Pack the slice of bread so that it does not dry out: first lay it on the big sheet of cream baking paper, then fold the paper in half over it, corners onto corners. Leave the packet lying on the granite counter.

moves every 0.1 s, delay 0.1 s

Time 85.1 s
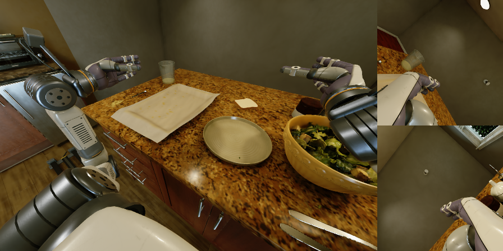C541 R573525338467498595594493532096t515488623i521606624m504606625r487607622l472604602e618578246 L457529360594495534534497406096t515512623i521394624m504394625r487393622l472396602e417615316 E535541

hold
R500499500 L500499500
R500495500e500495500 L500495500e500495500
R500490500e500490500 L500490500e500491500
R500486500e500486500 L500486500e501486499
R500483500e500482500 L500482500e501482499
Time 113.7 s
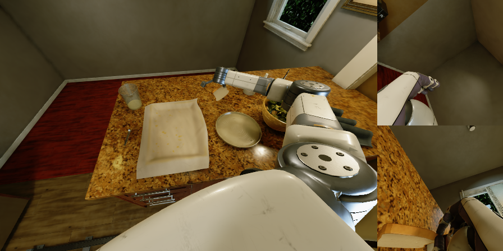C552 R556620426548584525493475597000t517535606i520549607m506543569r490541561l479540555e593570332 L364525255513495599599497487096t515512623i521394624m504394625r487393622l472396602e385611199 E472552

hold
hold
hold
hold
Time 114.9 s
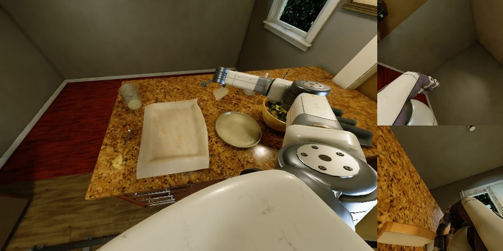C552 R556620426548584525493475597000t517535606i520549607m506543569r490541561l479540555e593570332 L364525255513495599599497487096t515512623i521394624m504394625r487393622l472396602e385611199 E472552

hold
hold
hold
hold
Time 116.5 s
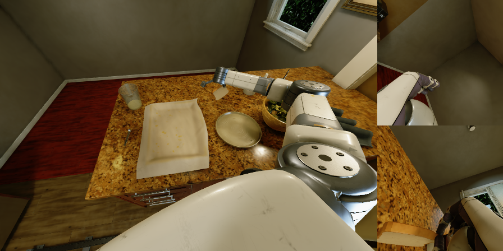C552 R556620426548584525493475597000t517535606i520549607m506543569r490541561l479540555e593570332 L364525255513495599599497487096t515512623i521394624m504394625r487393622l472396602e385611199 E472552

hold
hold
hold
hold
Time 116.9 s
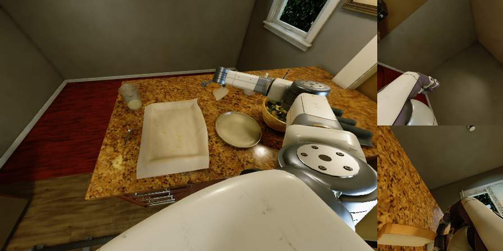C552 R556620426548584525493475597000t517535606i520549607m506543569r490541561l479540555e593570332 L364525255513495599599497487096t515512623i521394624m504394625r487393622l472396602e385611199 E472552

hold
hold
hold
hold
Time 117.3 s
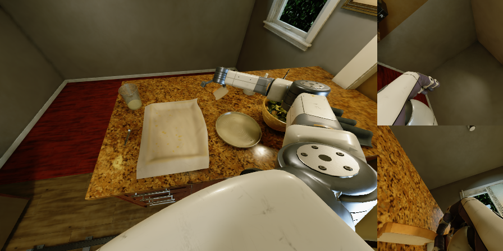C552 R556620426548584525493475597000t517535606i520549607m506543569r490541561l479540555e593570332 L364525255513495599599497487096t515512623i521394624m504394625r487393622l472396602e385611199 E472552

hold
hold
R487497496500496500500
R473495491500493500500
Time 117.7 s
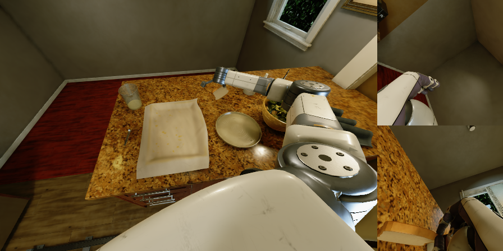C552 R556620426548584525492476597000t517535606i520549607m506543569r490541561l479540555e593570332 L364525255513495599599497487096t515512623i521394624m504394625r487393622l472396602e385611199 E472552

R461493487501490500500
R456492485501489499500
R454492484500488499500
R455492485500488500500
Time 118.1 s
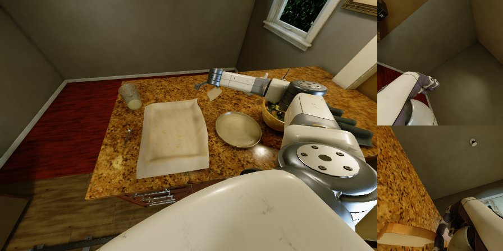C552 R539617421544583533478475594000t517535606i520549607m506543569r490541561l479540555e590571334 L364525255513495599599497487096t515512623i521394624m504394625r487393622l472396602e385611199 E472552

R455492485501488500500e488500507
R455493485501488500500e488499507
R454496485501487500500e484502508
R455499485501488500500e484505507
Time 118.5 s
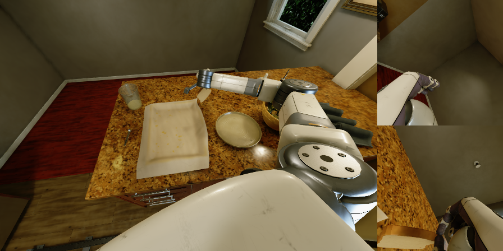C552 R519614415538583541461474588000t517535606i520549607m506543569r490541561l479540555e585571337 L364526255513495599599497487096t515512623i521394624m504394625r487393622l472396602e385611199 E472552

R456501485501488500500e483505507
R458503486500489500500e482505507
R459506486500489500500e480506507
R459508486501489500500
